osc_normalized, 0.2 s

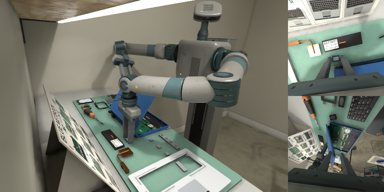R 500 -128 212, 14 71 -69, -98 0 -20, 38. L 637 136 21, 0 0 -100, -5 -100 0, 40. Base. Camera 955 699 462, -54 -77 -34, -83 55 6

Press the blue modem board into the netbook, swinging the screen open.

[0.000, 0.000, 0.000, 0.000, 0.000, 0.000, 0.41, 0.000, 0.000, 0.000, 0.000, 0.000, 0.000, 0.38, 0.000, 0.000, 0.000]
